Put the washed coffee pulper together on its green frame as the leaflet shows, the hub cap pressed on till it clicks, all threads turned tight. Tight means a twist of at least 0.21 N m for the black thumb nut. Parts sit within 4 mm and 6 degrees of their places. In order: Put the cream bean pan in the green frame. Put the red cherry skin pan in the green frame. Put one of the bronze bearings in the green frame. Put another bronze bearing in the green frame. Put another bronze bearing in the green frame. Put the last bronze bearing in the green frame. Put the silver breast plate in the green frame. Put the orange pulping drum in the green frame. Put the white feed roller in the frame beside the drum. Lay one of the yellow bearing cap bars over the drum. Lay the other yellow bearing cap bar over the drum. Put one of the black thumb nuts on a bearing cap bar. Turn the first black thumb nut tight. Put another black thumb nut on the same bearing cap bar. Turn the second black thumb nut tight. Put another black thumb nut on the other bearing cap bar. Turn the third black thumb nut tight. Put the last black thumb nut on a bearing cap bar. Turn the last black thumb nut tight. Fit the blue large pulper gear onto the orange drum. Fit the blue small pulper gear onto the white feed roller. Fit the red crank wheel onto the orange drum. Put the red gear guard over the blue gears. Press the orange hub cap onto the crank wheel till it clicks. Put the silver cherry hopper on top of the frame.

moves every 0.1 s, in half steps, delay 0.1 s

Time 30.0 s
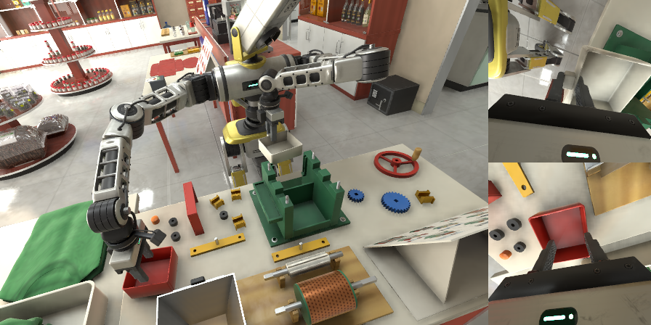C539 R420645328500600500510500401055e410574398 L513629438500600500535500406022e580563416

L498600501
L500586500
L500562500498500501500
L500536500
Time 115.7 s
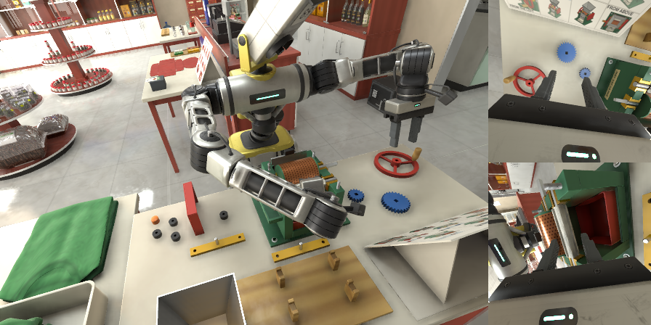C539 R530624362505560580505580440044e470579362 L603610389505598480403500476050e636574460

R492502481475514521500
R494502480475514524500
R494502480475514524500
R494502480474514522500
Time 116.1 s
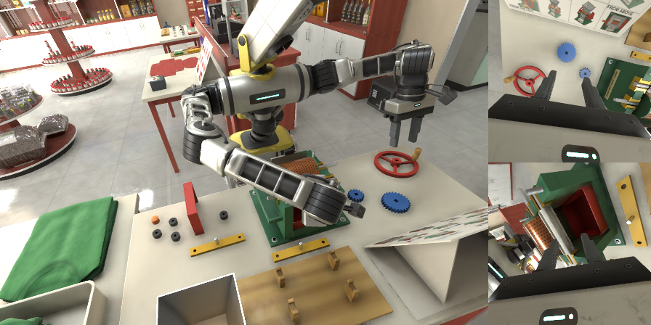C539 R528624358503573569488568428044e469573362 L603610389505598480403500476050e636574460

R491502479474514522500
R491504479474514522500
R491510479474514522500
R490520478474514522500
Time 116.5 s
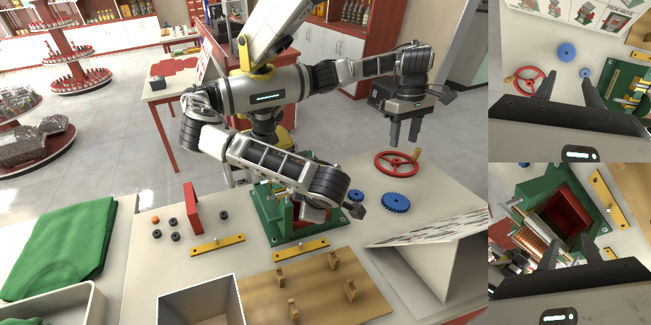C539 R526625353495586551467546418044e469565363 L603610389505598480403500476050e636574460

R490532478474514522500e515482509
R491546479475514524500e523492509
R491558479476514523500e526506507
R491572479475514521500
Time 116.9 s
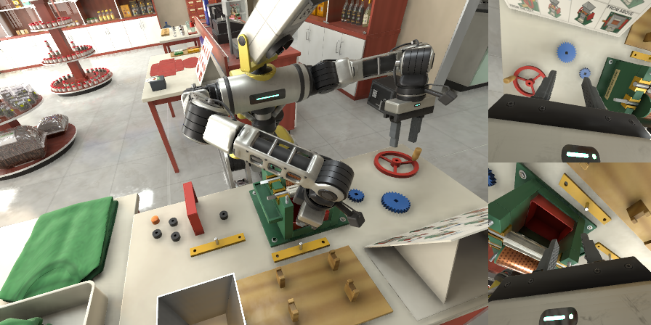C539 R525632349485592536453526415044e473563365 L603610389505598480403500476050e636574460

R492580481477514520500
R493568486481510515500e518536498
R495550489486508512500e511534498
R497528495
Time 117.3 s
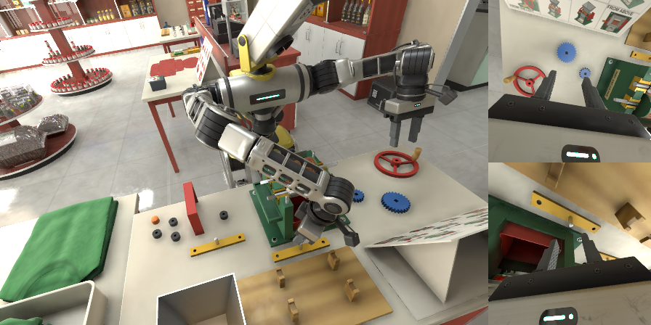C539 R523649345474594522442503418044e479571365 L603610389505598480403500476050e636574460

hold
R500500500
hold
R500500500498500501490
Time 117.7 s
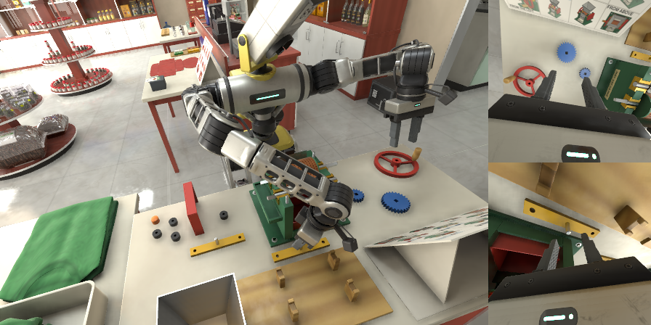C539 R522651345473594520441500419044e479572365 L603610389505598480403500476050e636574460

R500512500
R502526499e498528497
R502532499e495534496
R500534500
